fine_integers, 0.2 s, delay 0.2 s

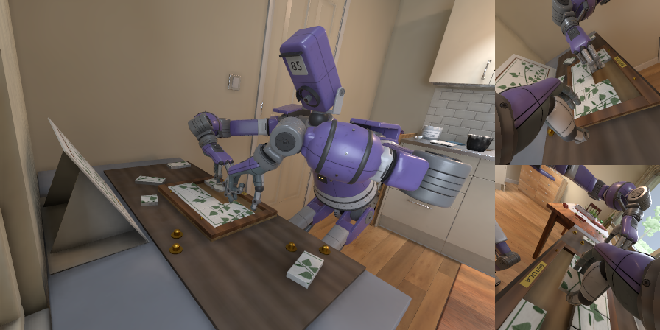R 475 -56 77, -5 16 -99, -18 97 16, 45, tips 15 17 125, 24 76 125, 7 77 125, -10 43 56. L 520 137 110, 0 0 -100, -37 93 0, 53, tips 15 -13 125, 24 -81 125, 6 -81 125, -10 -40 66. Base. Camera 838 597 383, -54 -79 -30, -84 54 11
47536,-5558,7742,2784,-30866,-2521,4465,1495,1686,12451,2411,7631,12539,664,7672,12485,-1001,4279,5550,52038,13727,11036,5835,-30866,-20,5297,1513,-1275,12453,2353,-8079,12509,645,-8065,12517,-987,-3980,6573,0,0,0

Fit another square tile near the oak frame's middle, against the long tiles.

47751,-3640,6099,2265,-30859,-2708,2988,1592,2890,12265,2345,6929,12443,637,7050,12337,-999,4282,5544,52024,13711,11023,5834,-30866,-11,5307,1531,-1289,12454,2349,-8013,12512,648,-8061,12521,-989,-3979,6583,-22,9,0
